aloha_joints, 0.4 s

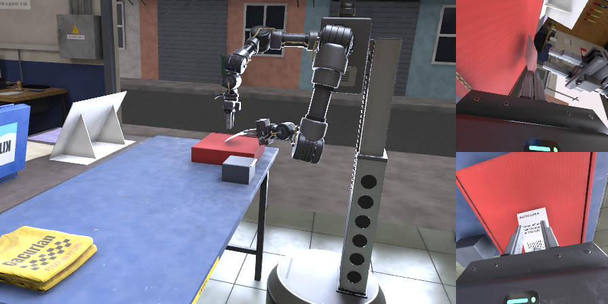R joints 93 -7 -122 78 -59 10 -6, 517 8 950, 0 1 -100, 5 -100 -1, 35. L joints 7 16 -78 107 58 -22 -83, 434 9 924, 92 -33 -21, 23 1 97, 0. Torso joints 856. Base. Camera 11 1652 1331, 28 -92 -28, -95 -31 4
[0.123, 0.273, -1.368, 1.871, 1.019, -0.390, -1.441, 0.00, 1.630, -0.118, -2.122, 1.363, -1.024, 0.170, -0.113, 0.32, 0.856, 0.000, 0.000, 0.000]

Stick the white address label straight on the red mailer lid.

[0.121, 0.274, -1.368, 1.853, 1.013, -0.379, -1.424, 0.00, 1.625, -0.130, -2.130, 1.355, -1.028, 0.166, -0.118, 0.32, 0.856, 0.000, 0.000, 0.000]
